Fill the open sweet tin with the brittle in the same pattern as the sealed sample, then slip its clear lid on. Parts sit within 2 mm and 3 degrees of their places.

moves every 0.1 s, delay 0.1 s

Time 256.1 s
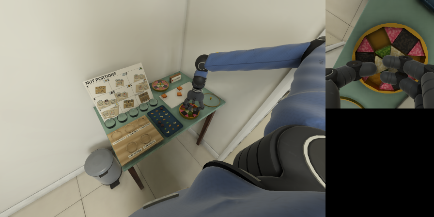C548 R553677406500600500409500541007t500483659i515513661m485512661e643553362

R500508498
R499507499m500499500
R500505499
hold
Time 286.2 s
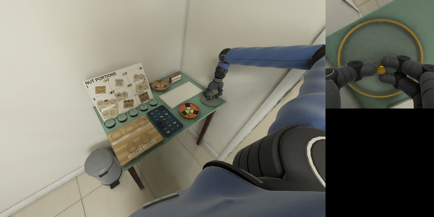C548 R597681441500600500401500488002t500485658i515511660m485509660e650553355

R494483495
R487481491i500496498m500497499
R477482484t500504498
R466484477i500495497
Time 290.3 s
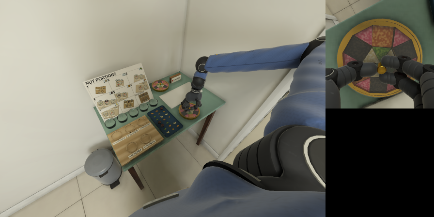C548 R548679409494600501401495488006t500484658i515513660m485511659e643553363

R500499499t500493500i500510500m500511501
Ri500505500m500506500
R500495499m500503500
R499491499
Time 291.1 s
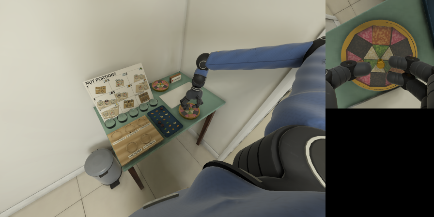C548 R548673409494600501401495488026t500475658i515524660m485523660e644552361

R500455497500500498500
R502454494e504488495
R504456493499500498500
R506462490499500497500
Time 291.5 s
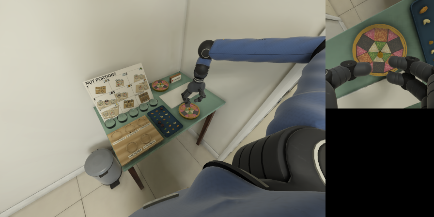C548 R549655407496600502401496488026t500475658i515524660m485523660e646548359

R507471488
R507479487499500498500e504490494
R507488488498500498500e505491495
R507493489499500498500e502493496
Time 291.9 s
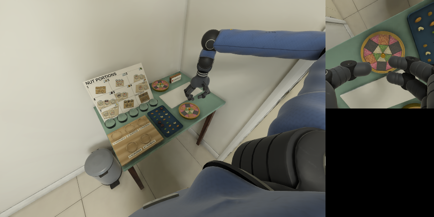C548 R552645403499600501401499488026t500475658i515524660m485523660e649545356

R504497491e503496496
hold
hold
hold
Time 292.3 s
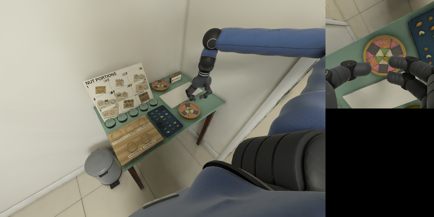C548 R554644401500600501401500488026t500475658i515524660m485523660e650542355

hold
hold
hold
hold
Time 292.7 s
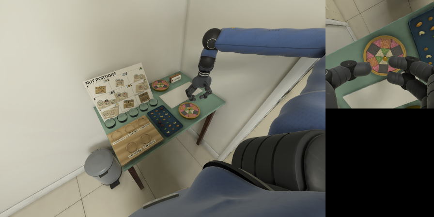C548 R554644401500600500401500488026t500475658i515524660m485523660e650542355

hold
hold
hold
hold
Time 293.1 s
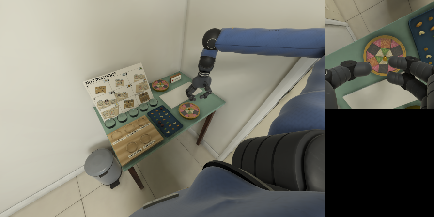C548 R554644401500600500401500488026t500475658i515524660m485523660e650542355

done
